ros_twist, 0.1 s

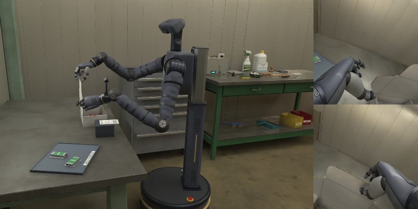R 686 -8 295, 25 31 -92, 90 28 34, 14, tips 15 26 124, 15 67 125, 6 44 74, -10 40 66, -21 39 60. L 604 221 190, 51 -71 -49, -82 -57 -3, 54, tips 15 0 124, 15 -94 125, 6 -44 74, -10 -40 66, -22 -39 59. Base. Camera 248 1751 632, -5 -96 -27, -100 4 3

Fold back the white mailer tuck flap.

right_twist: {linear: {x: -0.003, y: -0.001, z: -0.002}, angular: {x: 0.00, y: 0.00, z: 0.00}}
right_gripper: {position: 0.014}
right_thumb: {thumb_x: 0.000, thumb_y: 0.000, thumb_z: 0.000}
right_index: {index_x: 0.000, index_y: 0.000, index_z: 0.000}
right_middle: {middle_x: 0.000, middle_y: 0.000, middle_z: 0.000}
right_ring: {ring_x: 0.000, ring_y: 0.000, ring_z: 0.000}
right_little: {little_x: 0.000, little_y: 0.000, little_z: 0.000}
left_twist: {linear: {x: 0.005, y: 0.009, z: 0.007}, angular: {x: -0.05, y: 0.01, z: 0.00}}
left_gripper: {position: 0.054}
left_thumb: {thumb_x: 0.000, thumb_y: 0.000, thumb_z: 0.000}
left_index: {index_x: 0.000, index_y: 0.000, index_z: 0.000}
left_middle: {middle_x: 0.000, middle_y: 0.000, middle_z: 0.000}
left_ring: {ring_x: 0.000, ring_y: 0.000, ring_z: 0.000}
left_little: {little_x: 0.000, little_y: 0.000, little_z: 0.000}
cmd_vel: {linear: {x: 0.000, y: 0.000}, angular: {z: 0.00}}
